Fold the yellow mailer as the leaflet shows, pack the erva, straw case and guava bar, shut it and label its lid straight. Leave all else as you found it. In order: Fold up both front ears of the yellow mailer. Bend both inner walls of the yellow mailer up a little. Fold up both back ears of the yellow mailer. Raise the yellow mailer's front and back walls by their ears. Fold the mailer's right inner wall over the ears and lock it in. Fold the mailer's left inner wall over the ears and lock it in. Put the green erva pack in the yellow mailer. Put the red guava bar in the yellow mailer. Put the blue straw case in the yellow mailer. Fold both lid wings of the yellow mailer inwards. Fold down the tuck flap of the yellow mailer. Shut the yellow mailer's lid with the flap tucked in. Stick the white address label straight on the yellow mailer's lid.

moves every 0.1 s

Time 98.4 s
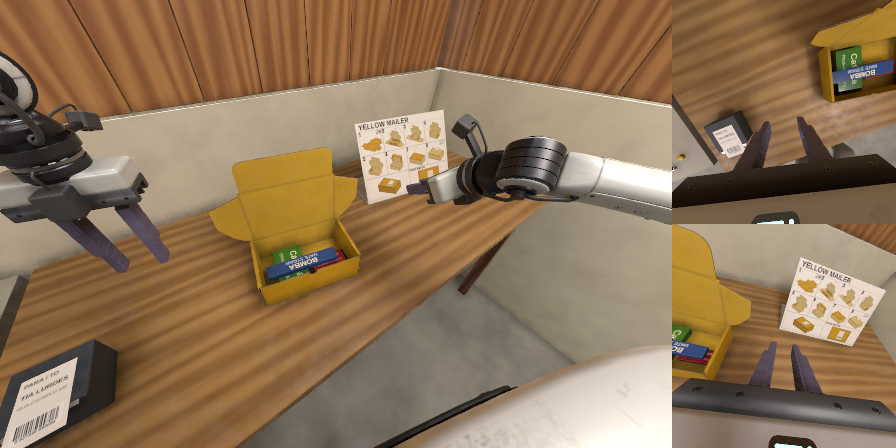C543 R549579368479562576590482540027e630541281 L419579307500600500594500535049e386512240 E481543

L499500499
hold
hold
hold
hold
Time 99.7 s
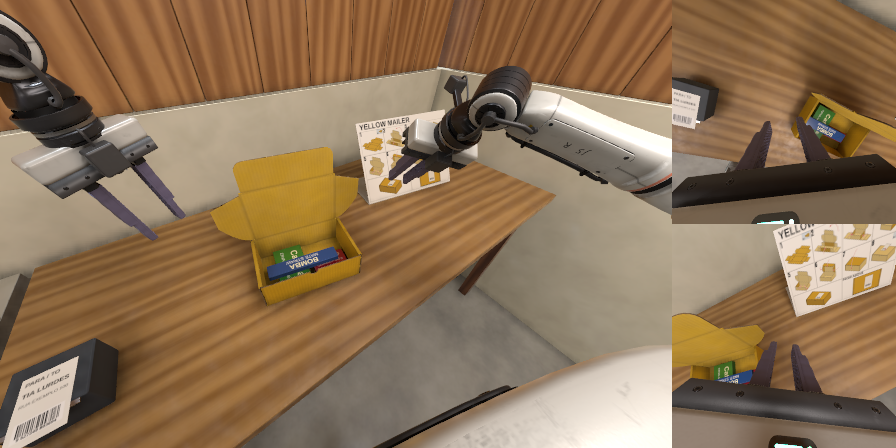C543 R537575373474580554595531500027e616543300 L422573326508599512542486590046e392510247 E481543

R477491513480520515500 L511494539503467491497
R477492513481520513500 L512497540502467491500
R477494514481521511500 L513503538502467491497
R476496515480522510500 L512510533502468490500
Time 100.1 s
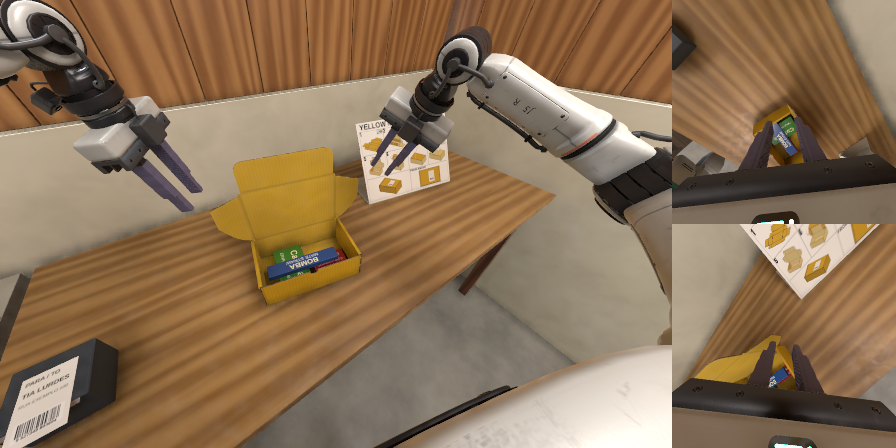C543 R528572378472588538584542465030e600542312 L427572341513597519497481598040e400511257 E481543

R475499515480522509500 L508515522501474491497
R476502514480522508500 L504516512500482493500
R480508512480523506500 L502510505500490496497
R484513510481522504500 L501503501
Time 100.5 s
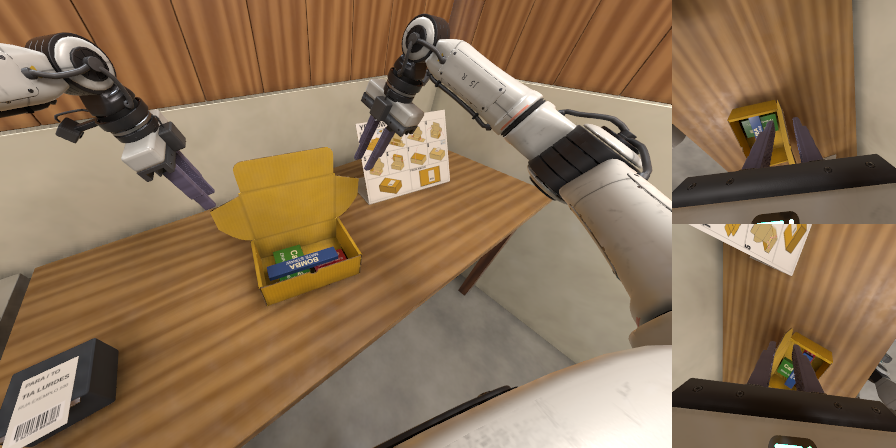C543 R516573385470594515557531424030e580538320 L430578350517595525461483590034e402515260 E481543

R490514506485518503500 L500500499501500500497
R495512503490513501500
R499507501495507500500
hold
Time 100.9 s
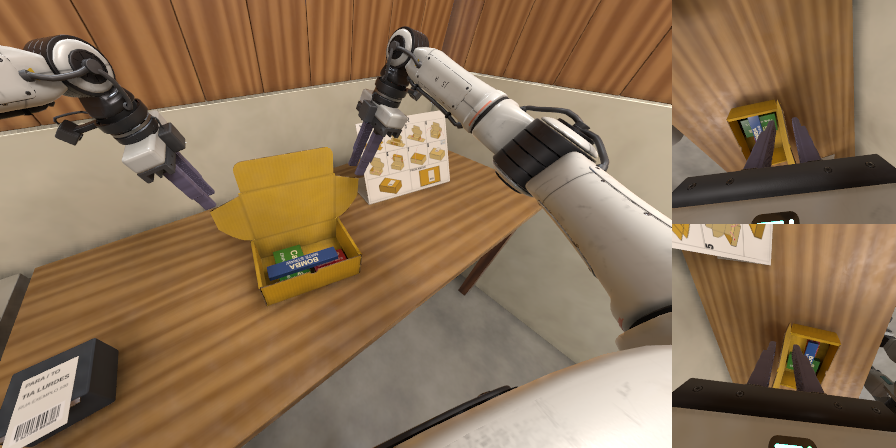C543 R513578386470595505539517410030e570537322 L430578350517595526460483590031e401515259 E481543

hold
R498508501501500500494 L502508502500500500493
R495516502 L503516504
R494520502500499500500 L504520505e504505505
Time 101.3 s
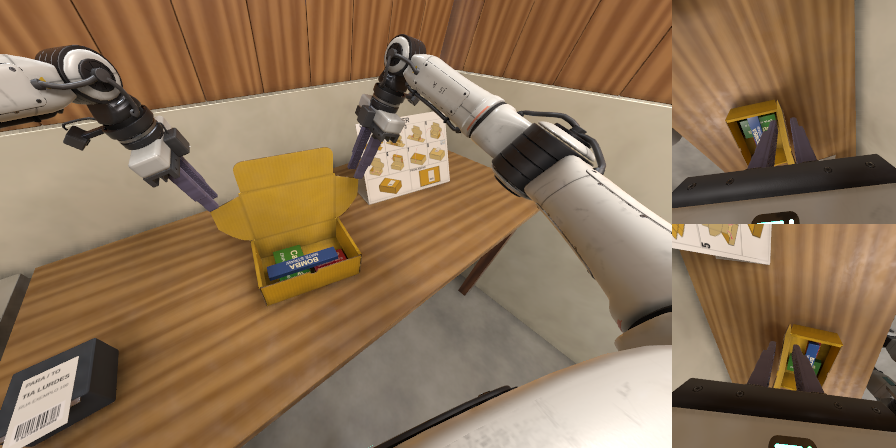C543 R512581386470595505539517410030e570539322 L430581351517595526460483590024e401516260 E481543

R494520501 L504520505
R494518501 L503518504
R495515501500500500475 L502515504500500500476
R497509501 L502508502
